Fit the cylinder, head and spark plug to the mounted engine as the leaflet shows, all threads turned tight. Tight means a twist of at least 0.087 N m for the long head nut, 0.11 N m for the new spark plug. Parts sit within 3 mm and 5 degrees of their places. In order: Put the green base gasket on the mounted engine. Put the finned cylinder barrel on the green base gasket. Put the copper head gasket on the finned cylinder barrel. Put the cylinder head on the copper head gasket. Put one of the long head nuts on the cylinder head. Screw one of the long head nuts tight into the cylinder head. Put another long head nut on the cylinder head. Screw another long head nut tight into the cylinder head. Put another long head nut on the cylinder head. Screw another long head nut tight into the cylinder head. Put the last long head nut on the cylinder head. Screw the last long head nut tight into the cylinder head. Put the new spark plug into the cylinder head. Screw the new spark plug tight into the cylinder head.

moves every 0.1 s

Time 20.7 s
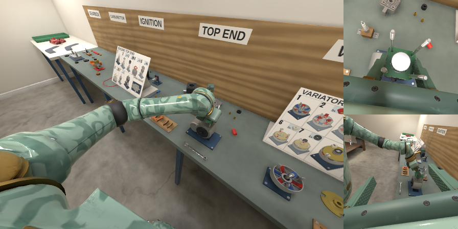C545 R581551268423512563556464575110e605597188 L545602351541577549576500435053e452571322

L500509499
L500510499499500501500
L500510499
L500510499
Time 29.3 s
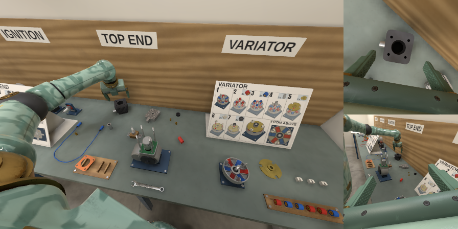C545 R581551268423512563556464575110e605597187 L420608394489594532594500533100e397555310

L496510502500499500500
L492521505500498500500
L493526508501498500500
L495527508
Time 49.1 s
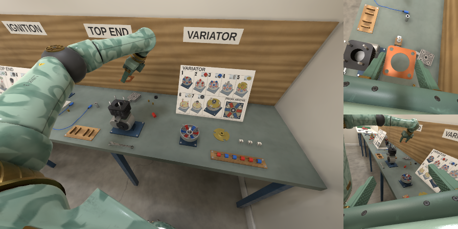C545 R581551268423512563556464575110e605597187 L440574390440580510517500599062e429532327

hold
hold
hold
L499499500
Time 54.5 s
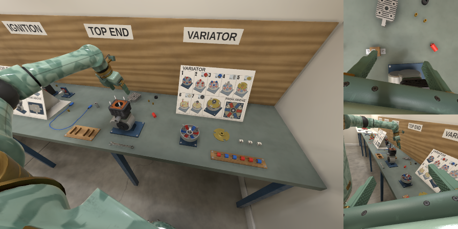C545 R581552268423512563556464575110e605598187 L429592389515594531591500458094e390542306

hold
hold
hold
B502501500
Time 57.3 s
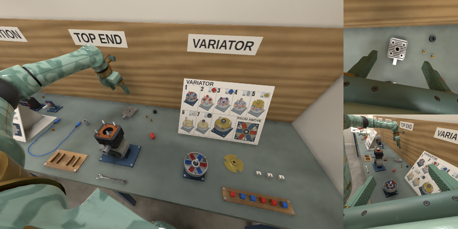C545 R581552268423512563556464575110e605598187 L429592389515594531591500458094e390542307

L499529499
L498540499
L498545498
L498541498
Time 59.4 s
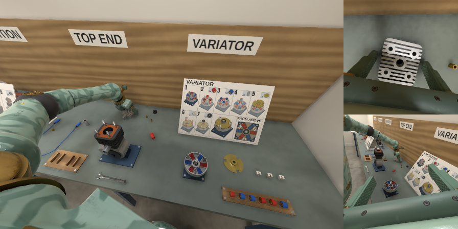C545 R581552268423512563556464575110e605598187 L430636394514594531591500459083e402557314

L500500500500500500460
L500499500500500500490
L500499500500500500490
L500499500500500500490
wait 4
L500485497500494500500
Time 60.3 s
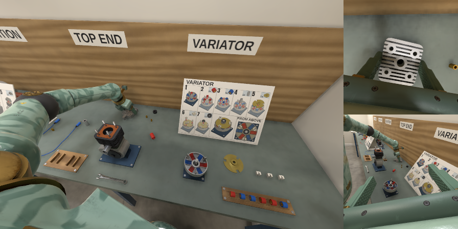C545 R581552268423512563556464575110e605598187 L430636394514594531591500458074e402557314

L500469492500486500500
L500456484500474500500
L500450475500465500500
L501449470500460500500
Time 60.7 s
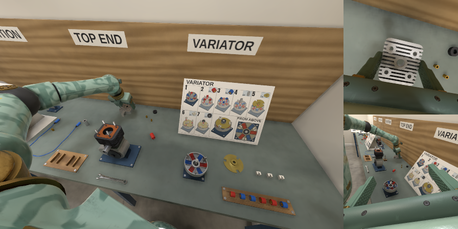C545 R581552268423511563556464575110e605598187 L430619388502594534600500493074e394549309

L501450468500459500500
L501451467500459500500
L502452465500459500500
L503454462500459500500
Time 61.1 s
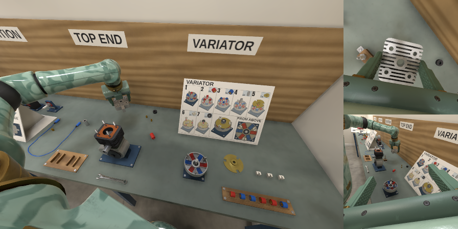C545 R581552268423511563556464575110e605598187 L431599373482594530585499553074e390542306

L503455459500459500500
L504458456499460500500
L504463455499461500500
L504474459500466501500
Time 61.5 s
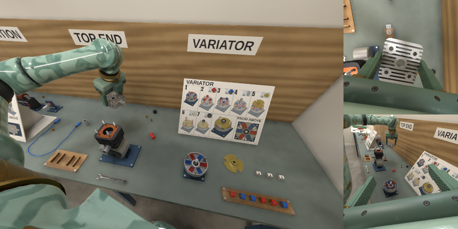C545 R581552268423511563556464575110e605598187 L433583357470594516547499589074e390536307

L504484466500474501500
L503492480499485500500
L501497493
hold
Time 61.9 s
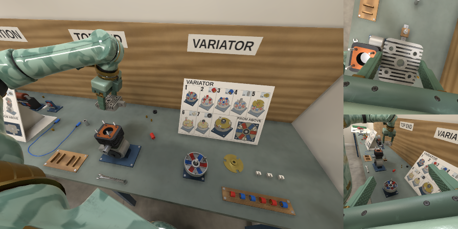C545 R581552268423511563556464575110e605598187 L434577345466594506516500599074e391532307

hold
hold
hold
L501499499
hold
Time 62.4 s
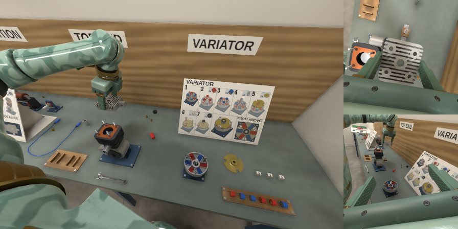C545 R581552268423512563556464575110e605598187 L435577345466594505516500599074e391532307

hold
L500498499
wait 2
L501499486
L502499472
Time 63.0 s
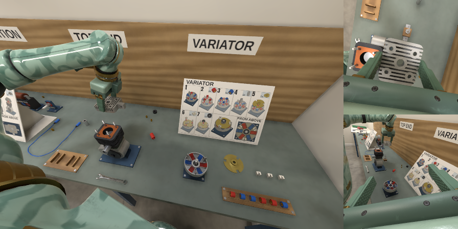C545 R581552268423512563556464575110e605598187 L435577342466594506516500599074e390532306

L502499466
L502500467
L502502470
L502502473
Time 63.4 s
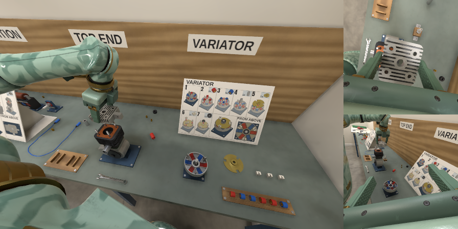C545 R581552268423512563556464575110e605598187 L436578329466594506516499599074e387532302

L501503475
L501505479
L501507487
L501507495
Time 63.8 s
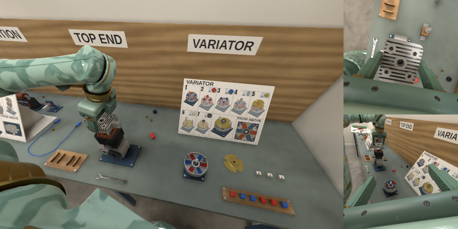C545 R581552268423512563556464575110e605598187 L437580320466594506516500599074e385533301

L500508500
L500511500
L500514499
L501517500
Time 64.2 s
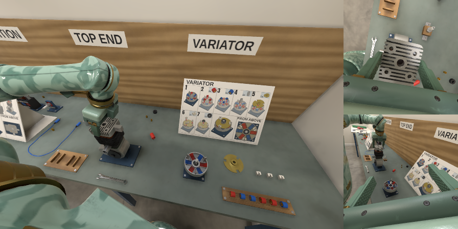C545 R581552268423512563556464575110e605598187 L437587320466594505516500599074e385535301

L501514500
L501510499
hold
hold
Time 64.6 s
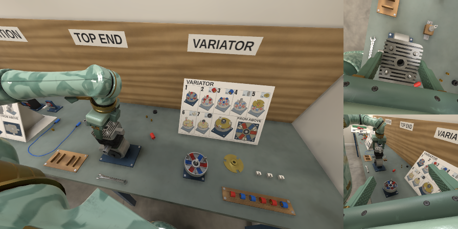C545 R581552268423512563556464575110e605598187 L437591320466594505516500599074e385536301

L501499499
hold
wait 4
L500499500500500500514
hold
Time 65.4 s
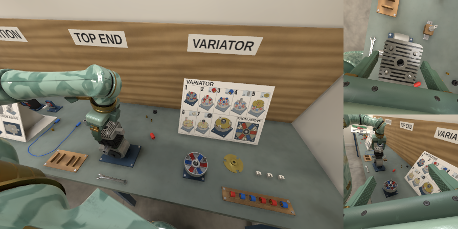C545 R581552268423512563556464575110e605598187 L436591320466594506516500599088e385536301

hold
L502492499
L504483498
L505479498
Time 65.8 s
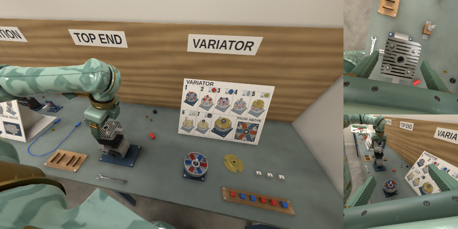C545 R581552268423512563556464575110e605598187 L438586320466594506516500599088e386535302

L505479499
L503486500
hold
hold
hold
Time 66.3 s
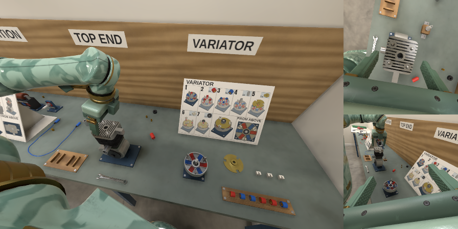C545 R581552268423512563556464575110e605598187 L439581320466594505516500599088e387533303

L500499499
L501498504500499499460
L505494517500498498460
L510492531500496496460
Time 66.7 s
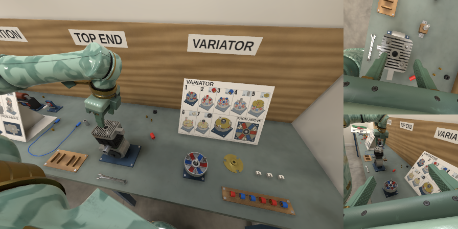C545 R581552268423512563556464575110e605598188 L440580323467594505514500599056e388532304

L515495543499494495468
L517501550499493494500
L518508552500493493500
L517516551501493493500
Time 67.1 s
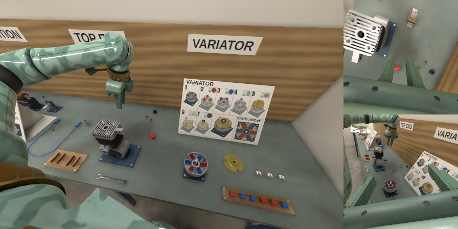C545 R581552268423512563556464575110e605598187 L447581347477597500503501600024e396532312

L516523549501493493500
L516528547501493493500
L516534545501493493500
L514538541502493493500
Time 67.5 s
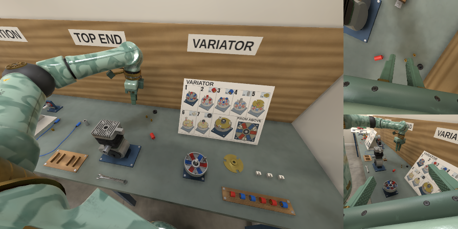C545 R581552268423512563556464575110e605598187 L454595367486599497492501600024e407539319

L513542537502493493500
L512546533502493493500
L510549528502493494500
L508547522503494494500
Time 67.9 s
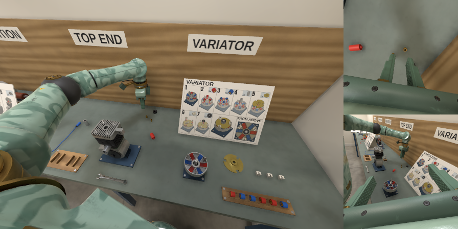C545 R581552268423512563556464575110e605598187 L458615381496600498481501598024e418550324

L506541514503495495500
L503530508502496496500
L501515503
hold
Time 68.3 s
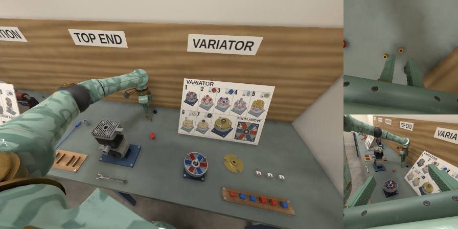C545 R581552268423512563556464575110e605598187 L460625384500600500477501597024e423556324

hold
hold
hold
L498513499500498500500
L496526498500497500500
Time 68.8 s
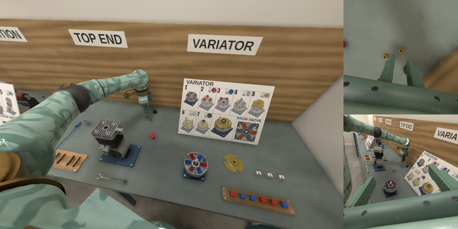C545 R581552268423511563556464575110e605598187 L459627384500600500476500597024e423557324

L497528499500498500500
L499522500e507507500
L501513499
hold
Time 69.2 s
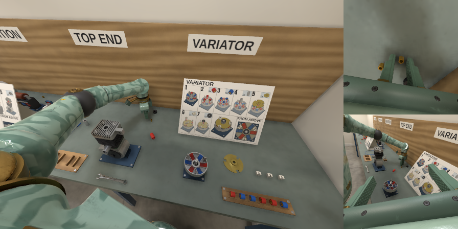C545 R581552268423512563556464575110e605598187 L459637383500600500474500597024e425561323

hold
L499499500
hold
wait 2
L499499500
